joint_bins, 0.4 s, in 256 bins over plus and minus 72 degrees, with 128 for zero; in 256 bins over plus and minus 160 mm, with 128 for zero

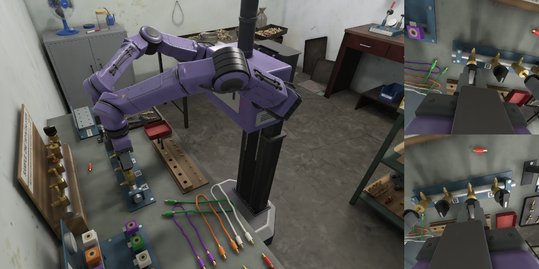R joints 115 10 59 66 -28 -94 73, 586 -51 991, 0 0 -100, 2 -100 0, 16. L joints 130 7 34 75 -10 -79 56, 582 109 991, 0 0 -100, 1 -100 0, 16. Torso joints 727. Base. Camera 634 740 1548, -37 -70 -61, -88 48 -1

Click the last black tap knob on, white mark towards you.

127 128 127 129 127 130 127 0 127 128 128 129 127 130 128 0 128 128 128 128
